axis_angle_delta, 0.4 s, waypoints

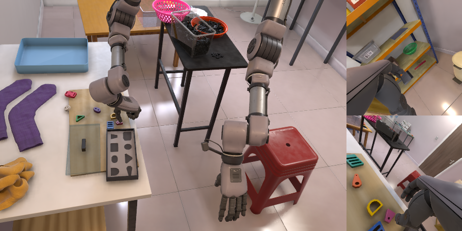R 210 -325 44, 1 0 -100, -50 87 0, 38, tips 15 20 124, 23 73 125, 5 74 125, -11 40 66, -27 38 59. L 622 -23 104, 0 0 -100, -100 0 0, 96, tips 15 12 123, 26 -105 124, 5 -106 125, -16 -106 122, -40 -102 103. Base. Camera 1082 -308 916, -71 14 -69, 8 99 12

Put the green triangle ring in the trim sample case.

right position: -0.3 -1.8 1.7; rotation: 0.03 0.01 -1.00 6.4; gripper: 4.0; thumb: 0.0 -0.1 0.0; index: 0.0 0.2 0.0; middle: 0.0 0.1 0.0; ring: 0.0 0.0 -0.1; little: 0.0 0.0 0.0
left position: 0.0 0.0 0.0
base: 0.0 0.0 0.0
